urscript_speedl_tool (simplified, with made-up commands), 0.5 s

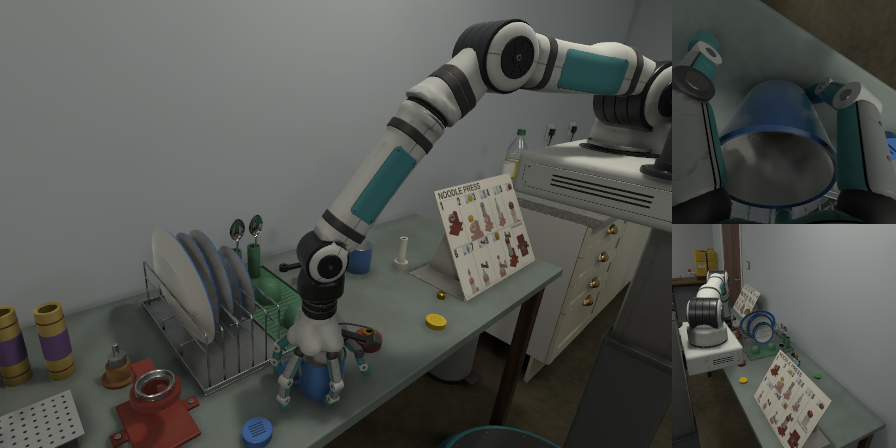R -5 531 570, 0 100 0, -96 0 -26, 151, tips 0 -99 142, 45 -13 148, 45 61 147, -44 61 147, -45 -13 148. Base. Camera 552, 2 37 93, 100 -6 0

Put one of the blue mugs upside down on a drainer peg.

speedl(in_tool([0.000, 0.003, -0.027, 0.34, 0.00, 0.00]), a=5)
rq_move(5)
set_thumb([0.000, -0.007, -0.004])
set_index([0.000, 0.000, 0.000])
set_middle([0.000, 0.000, 0.000])
set_ring([0.000, 0.000, 0.000])
set_little([0.000, 0.000, 0.000])
set_base([0.000, 0.000, 0.000])
